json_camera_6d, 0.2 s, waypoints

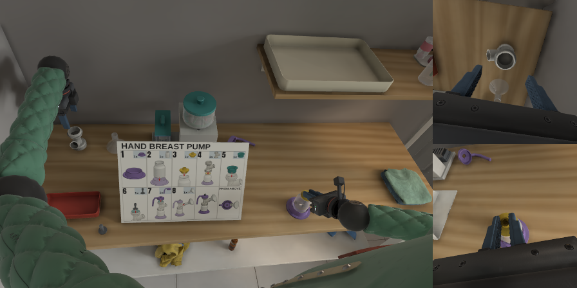R 331 178 1079, -35 -16 92, 93 -20 32, 15. L -532 -98 1100, -13 63 76, -1 -77 64, 79. Base. Camera 1014, 12 -63 -77
{"right": {"position": [0.331, 0.178, 1.079], "rotation": [-0.135, -0.967, -0.217, 0.927, -0.201, 0.317], "gripper": 0.015}, "left": {"position": [-0.532, -0.098, 1.100], "rotation": [-0.992, -0.069, -0.107, -0.015, -0.772, 0.635], "gripper": 0.079}, "base": [0.000, 0.000, 0.000]}

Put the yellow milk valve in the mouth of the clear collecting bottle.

{"right": {"position": [0.331, 0.178, 1.079], "rotation": [-0.134, -0.966, -0.220, 0.927, -0.200, 0.317], "gripper": 0.040}, "left": {"position": [-0.532, -0.098, 1.100], "rotation": [-0.992, -0.069, -0.107, -0.015, -0.772, 0.635], "gripper": 0.079}, "base": [0.000, 0.000, 0.000]}
